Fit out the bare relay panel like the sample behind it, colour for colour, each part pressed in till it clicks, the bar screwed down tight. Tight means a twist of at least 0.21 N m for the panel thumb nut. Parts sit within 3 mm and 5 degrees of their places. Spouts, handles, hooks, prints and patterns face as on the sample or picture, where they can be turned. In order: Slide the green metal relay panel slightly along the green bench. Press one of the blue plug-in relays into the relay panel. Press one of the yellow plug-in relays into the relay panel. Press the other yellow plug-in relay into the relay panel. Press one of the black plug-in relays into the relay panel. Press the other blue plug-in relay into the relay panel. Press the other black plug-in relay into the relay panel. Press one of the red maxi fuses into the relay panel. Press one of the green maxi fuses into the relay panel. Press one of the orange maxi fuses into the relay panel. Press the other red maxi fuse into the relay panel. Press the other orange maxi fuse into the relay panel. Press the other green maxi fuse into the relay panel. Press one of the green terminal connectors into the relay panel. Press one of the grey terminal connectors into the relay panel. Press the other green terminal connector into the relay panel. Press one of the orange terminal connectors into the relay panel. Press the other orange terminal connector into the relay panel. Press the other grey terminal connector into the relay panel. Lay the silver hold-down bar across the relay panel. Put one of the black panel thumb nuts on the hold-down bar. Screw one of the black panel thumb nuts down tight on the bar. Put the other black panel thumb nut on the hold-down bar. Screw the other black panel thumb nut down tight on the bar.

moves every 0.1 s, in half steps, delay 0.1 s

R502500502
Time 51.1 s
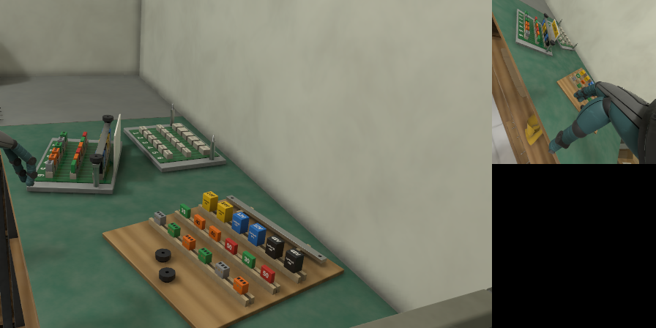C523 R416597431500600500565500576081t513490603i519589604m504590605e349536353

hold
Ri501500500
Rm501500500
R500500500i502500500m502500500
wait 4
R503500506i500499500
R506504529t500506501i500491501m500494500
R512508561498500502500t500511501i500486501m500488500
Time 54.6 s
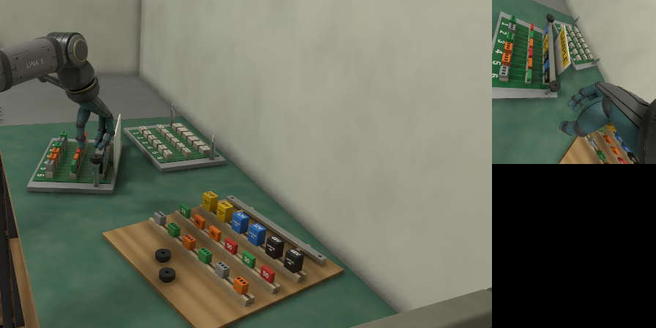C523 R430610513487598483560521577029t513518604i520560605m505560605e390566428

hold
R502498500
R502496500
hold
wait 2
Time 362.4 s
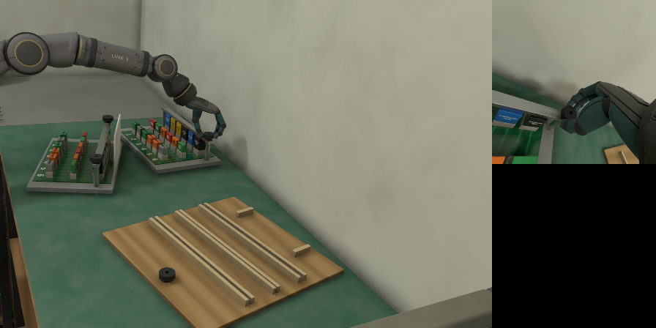C523 R488624586513599508599487502025t512521604i520558605m505559605e388574540

R499502496489416494500t500498500i500502500m500502500
R498500498484382491500t500498500i500503500m500503500
R498494502484376489500t500501500i500497500m500498501
R502488502490410490500t500501500i500495500m500496500
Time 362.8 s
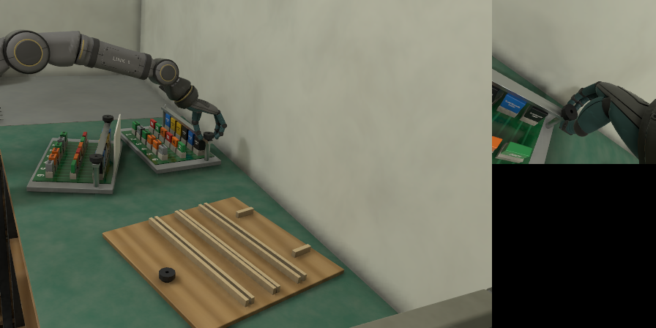C523 R488626585512599506588486546030t512519605i520560605m505561605e394571529

R504488497497456494500
R502492498502490498500i499500500m500495500
R500494498504510501500t500503500i499498500m500499500
R498498500507546505500t501507499i499496499m500497499
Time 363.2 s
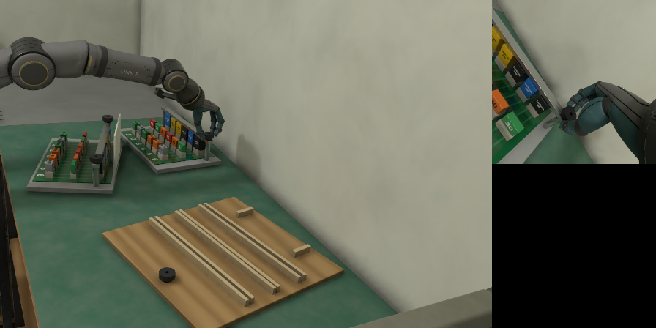C523 R488624586514599507571485569026t512519605i520558606m505558606e396573526

R498502498512586508500t501509498i500495498m500497498
R500502498516616509500t501509498i499494498m500495498
R501498496518620507500i499493498m500494498
R502496500513588504500t502508498i499491498m500493498
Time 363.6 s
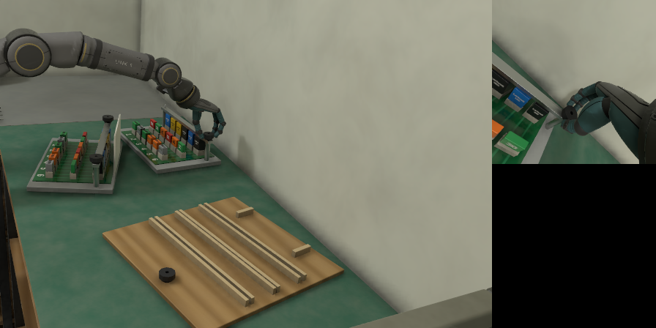C523 R488625585512599508595486527023t512522604i520558605m505558605e389571537

R500496500506548501500t502510498
R500496500t502509498i499493499m500496499
Rt503508498m500498499
hold
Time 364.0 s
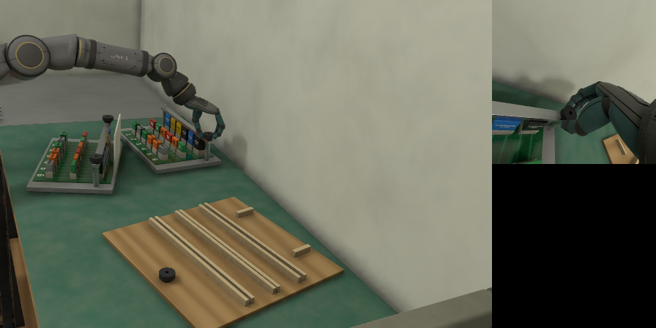C523 R488624585513599508599487497022t511522604i521557606m505556605e388575541

Rt502507499i499495499
R500498500500498498500t501502500i500498500m500499500
R500498500498488498500t500499500i500501500m500501500
R500500498493452497500t500499500i500501500
R500502498487410494500t500498500i500502500m500502500
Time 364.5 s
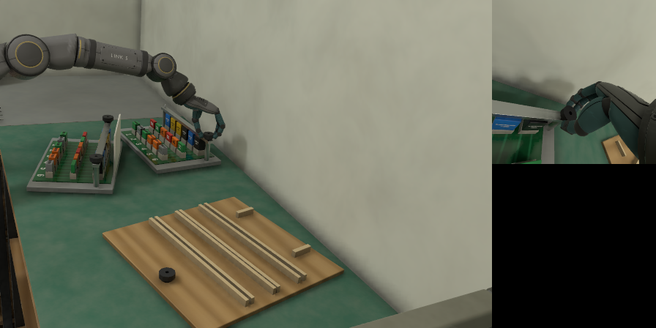C523 R488624585513599507599486505025t511520604i521558606m505558605e388573540

R498502500484380493500t500498500i500503500m500502500
R498496502484376489500t502504500i499497499m501500500
R502488500490414492500t502506500m501500500
R503488495497458494500i499498499m500499500
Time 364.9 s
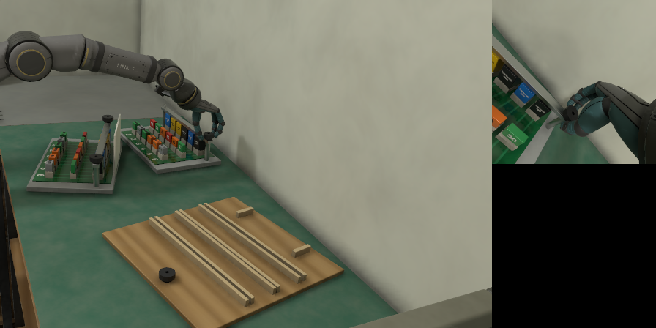C523 R488625586513599506574486566026t513520605i520557605m506560605e396573527

R501492496502492500500t500504499i499498500m499498500
R500498498502510502500t500508498i499496499m499496499
R500502500507546505500t500511497i499494499m500495498
R500504500512586508500
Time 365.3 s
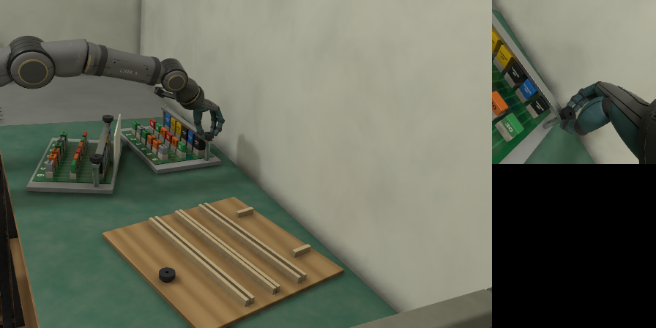C523 R488624585513599507576485564024t512521604i520557605m505558605e395572527

R502502498516616509500t501511497i499493499m500496499
R504500497516620507500t501508498i500495499m500497499
R502498500511586504500t501502500i500498500m500499500
R502500500504536499500t500499500i499500500m500501500
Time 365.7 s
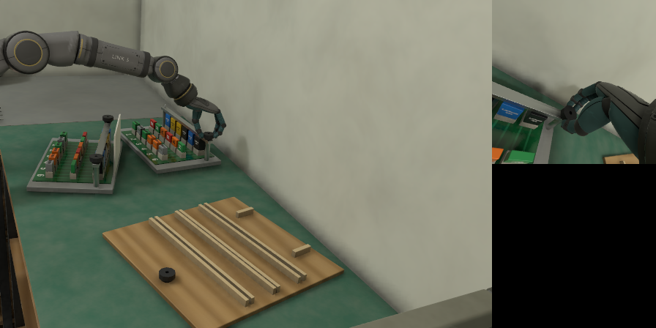C523 R488624585513599508599487505023t511521604i521557606m505557605e389574539

R502502498495468497500t501499500i499502500m500502500
R500504498489416494500t501498500i500503500m500503500
R498502498484382491500t501498500i500503500m500503500
R498494502484376489500t501503500i500496500m500498501
